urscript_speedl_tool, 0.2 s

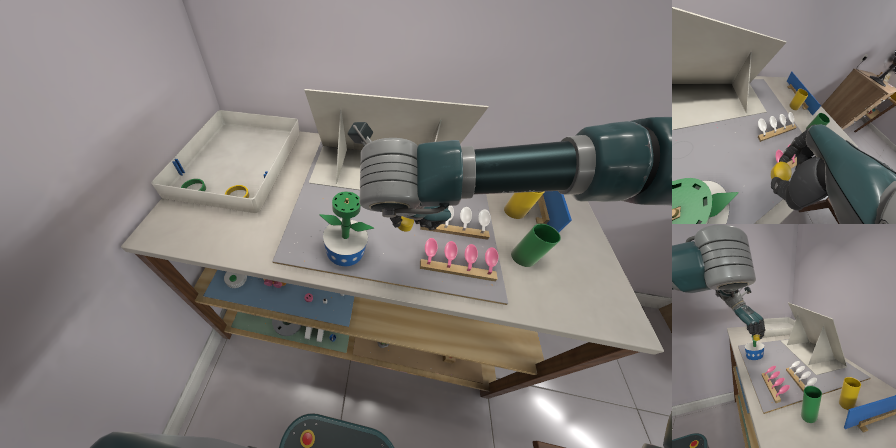R 133 401 338, -9 98 18, 90 0 44, 10, tips 15 29 124, 15 65 125, 7 45 63, -10 43 56, -22 42 51. Base. Camera 579, 0 78 63, 100 0 0

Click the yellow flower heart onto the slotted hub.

speedl(in_tool([0.147, -0.107, -0.119, 0.11, 0.03, -0.64]), a=5)
rq_move(255)
set_thumb([0.000, 0.000, 0.000])
set_index([0.000, 0.000, 0.000])
set_middle([0.000, 0.000, 0.000])
set_ring([0.000, 0.000, 0.000])
set_little([0.000, 0.000, 0.000])
set_base([0.000, 0.000, 0.00])
